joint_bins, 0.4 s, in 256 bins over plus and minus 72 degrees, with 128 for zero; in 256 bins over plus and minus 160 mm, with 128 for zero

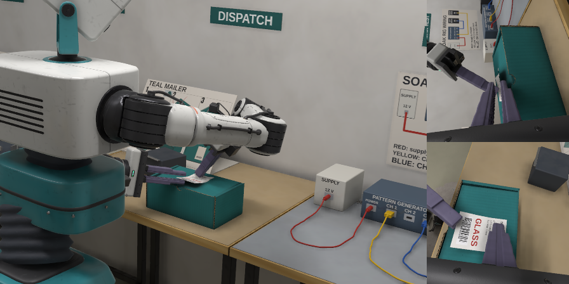R joints 77 22 -83 65 107 -64 -56, 570 0 914, 0 58 -81, 100 1 0, 0. L joints 65 37 -115 121 -37 -64 24, 483 8 918, 84 -49 -21, -24 0 -97, 12. Torso joints 384. Base. Camera -791 -974 1495, 79 54 -28, 58 -82 5

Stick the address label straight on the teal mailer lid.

128 128 128 128 128 128 128 7 126 132 126 135 125 125 126 24 128 128 128 128
